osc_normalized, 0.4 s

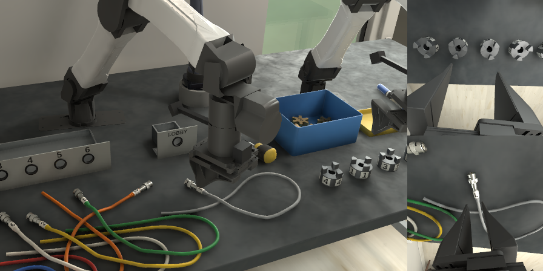R 399 -96 41, 0 4 -100, -56 82 3, 23. L 398 294 113, -7 -1 -100, 2 100 -1, 75. Camera 1107 -323 591, -82 25 -52, 27 96 5

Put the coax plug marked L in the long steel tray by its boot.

[-0.020, 0.012, -0.146, -0.016, 0.024, 0.017, 0.39, 0.000, 0.000, 0.000, 0.000, 0.000, 0.000, -1.00]
